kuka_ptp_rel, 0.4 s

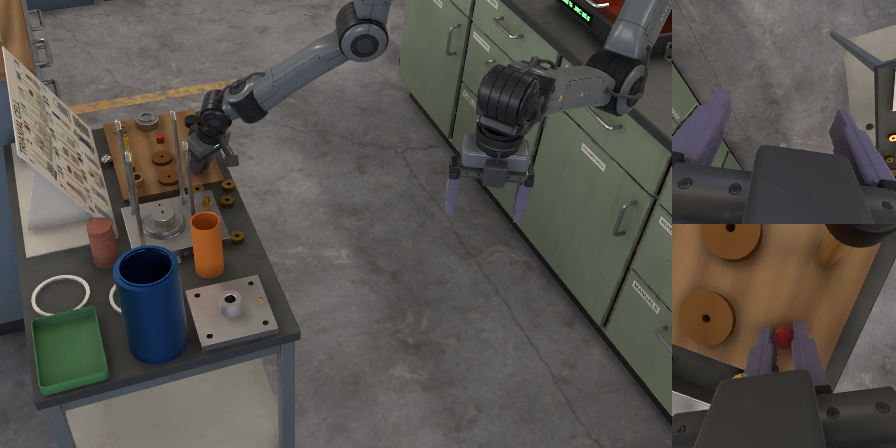R joints -7 2 78 59 12 -44 36, -14 -652 31, -21 -31 -93, -84 54 0, 18. L joints 24 -12 -38 89 13 -115 27, 460 -55 389, 0 0 -100, 0 -100 0, 94. Torso joints 643. Base. Camera 1417 -209 1191, -74 -6 -67, -11 99 4

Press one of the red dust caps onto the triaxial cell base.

R: PTP_REL {A1 -0.06, A2 -0.86, A3 -0.30, A4 1.69, A5 0.45, A6 -0.85, A7 -0.19}
R: GRIP(9.6)
L: PTP_REL {A1 0.00, A2 0.04, A3 0.01, A4 0.05, A5 -0.01, A6 -0.04, A7 -0.02}
